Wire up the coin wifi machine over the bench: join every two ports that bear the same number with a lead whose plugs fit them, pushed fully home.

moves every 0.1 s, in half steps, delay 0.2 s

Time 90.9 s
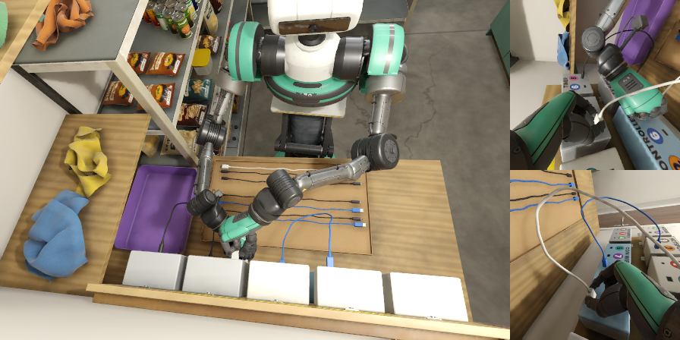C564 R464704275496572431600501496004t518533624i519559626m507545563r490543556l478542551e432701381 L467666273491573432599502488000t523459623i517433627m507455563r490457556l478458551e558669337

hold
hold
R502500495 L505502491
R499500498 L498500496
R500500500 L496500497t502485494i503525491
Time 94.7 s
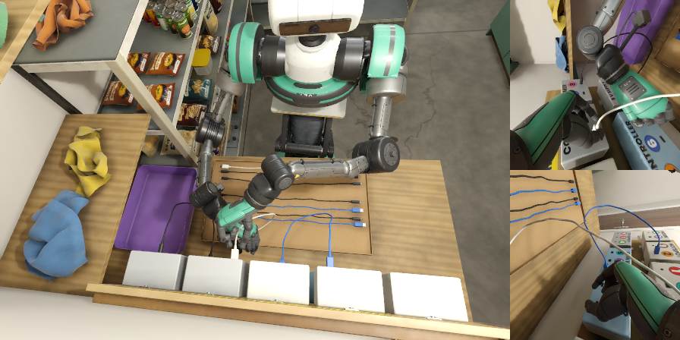C564 R465705280496572431600502495013t516527624i515567625m506544574r490540566l478539559e429704386 L465667280494568427600500492007t515470625i515439626m506457574r490460566l479461560e559673338

Lt500499500i500501500m500500501r500500499l500499500
Lt501494499i501506499m500500499l500500499
Lt500490497i501509497m500500497r500500497l500500497
Lt500491497l501500497
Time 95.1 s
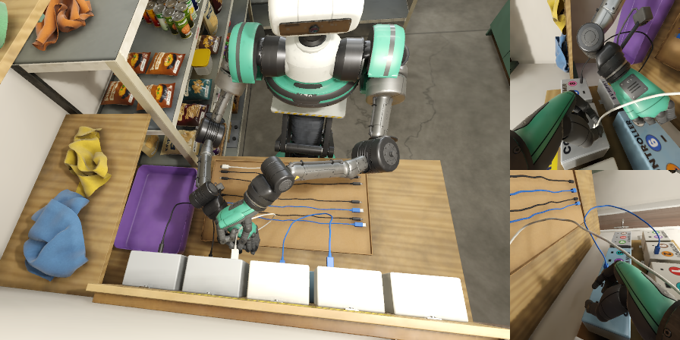C564 R465705280496572431600502495013t516527624i515567625m506544574r490540566l478539559e429704386 L465667279494568427600500492000t516465624i516444625m506457574r490460565l479460559e559672338

Lt500494498i501506498m500500497r500500497
L502500499m500500497r500500497l501499498
L504498498m500500497l500500498
L506498495t500494498i501506498m500500497r500500497l500500498
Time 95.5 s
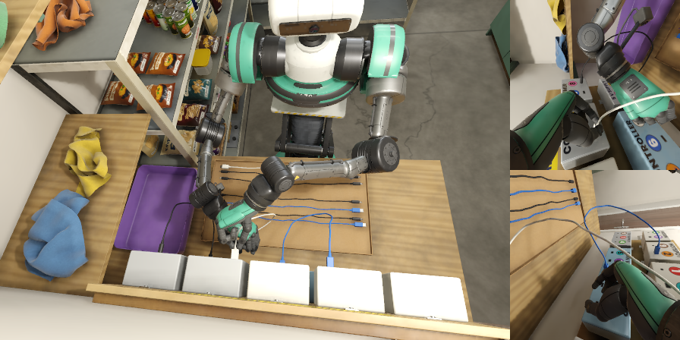C564 R465705281496572431600502495013t516527624i515567625m506544574r490540566l478539559e429704386 L465667279494568427600500492000t516463623i516446624m506457570r490460562l479460556e559672338

L505500488t500493498i501507498m500500497r500499497l500500498
L506502481t500492498i501508497m500500497l500499498
L506504472t500490497i502510496m500500497r500499498l500499498
L507504470t500488496i502512495r500499498l500499498
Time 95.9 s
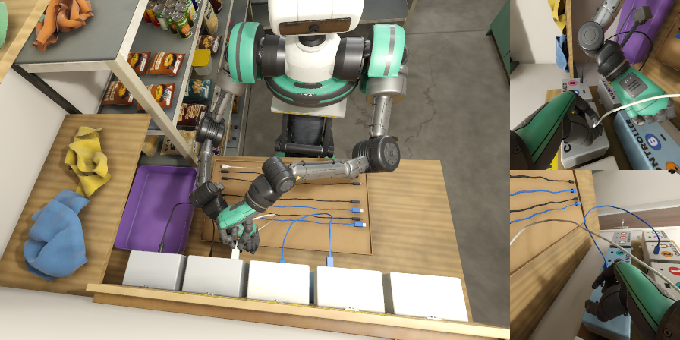C564 R465705281496572431600502495013t516527624i515567625m506544574r490540566l478539559e429704386 L465667278493569428600500491000t517463623i517446625m507457567r490460559l479460553e559672338

L506506472t500486495i502513494m500499498
Lt500485495i502515494r499499499l500499499
Lt499484494r499498499
Lm500499499
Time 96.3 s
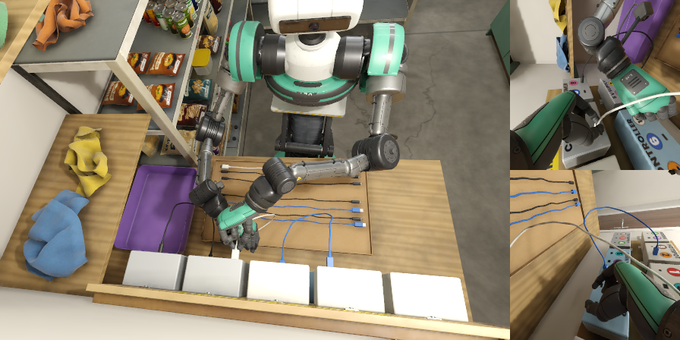C564 R465705282496572430600502495013t516527624i515567625m506544574r490540566l478539559e429704386 L465666278493569428600500490000t518463623i517446624m507456564r490459556l478459551e559672338

Rt500494500i500506500 L506516468t498487495i500513494m500499500r500499500
L507526461t497497499i499504498m500501504r500501504l500501501
L508528458499496498500t497508500i498490500m500502508r500502507l501501504
L507524461t497512501i498486501m500501506r500502508l501502505
L505522466t496514502i497484502
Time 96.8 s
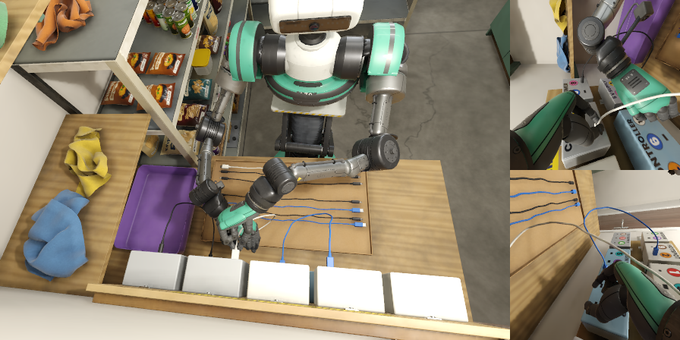C564 R465704282496572430600502495020t515523624i515571625m506544574r490540566l478539559e429704386 L465667278492568427599501490000t518463623i517446624m507455564r490457557l478458551e559672338

Lt496512501i496482503m500500502r500501503
L505510478t499504500i497484502m500500502r500500502l500500502
L500488504t500499500i499498500
R499496507 L504476521i501503500m500500502r500500501l500500502
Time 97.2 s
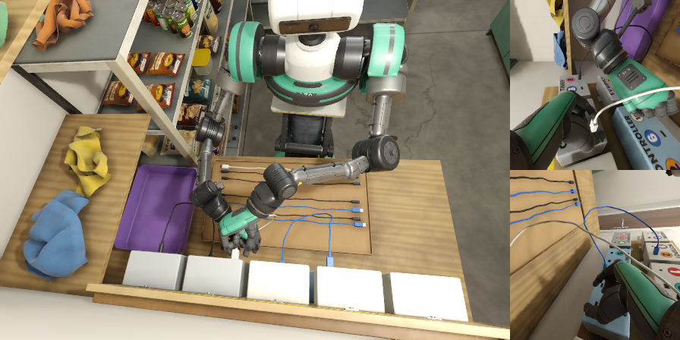C564 R465705281496572431600502495022t515521624i515573625m506544574r490540566l478539559e429704386 L467670274494568427600500492017t515476625i515431625m507456570r490460564l479460556e560673338

R496502511 L510480524t501492499i502506499m500500502l501501502
R491512513 L521482530t501486497i502512498m500500499r500500497l501500499
R486522516 L531480540t500499500i500501500m499500502r501500500l500500501
R481526521 L541474551t500497499i500505499m499500500r500500499l500499500e541502493
